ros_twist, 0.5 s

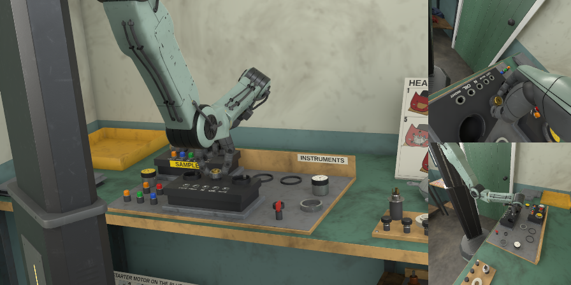R 429 340 107, 0 0 -100, -76 64 0, 16, tips 20 32 148, 21 80 149, 8 54 76, -13 51 67. Base. Camera -476 -1279 747, 47 83 -29, 85 -51 -9

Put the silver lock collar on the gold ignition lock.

twist: {linear: {x: 0.000, y: 0.002, z: 0.000}, angular: {x: -0.01, y: 0.00, z: -1.46}}
gripper: {position: 0.001}
thumb: {thumb_x: 0.000, thumb_y: 0.000, thumb_z: 0.000}
index: {index_x: 0.000, index_y: 0.000, index_z: 0.000}
middle: {middle_x: 0.000, middle_y: 0.000, middle_z: 0.000}
ring: {ring_x: 0.000, ring_y: 0.000, ring_z: 0.000}
cmd_vel: {linear: {x: 0.000, y: 0.000}, angular: {z: 0.000}}
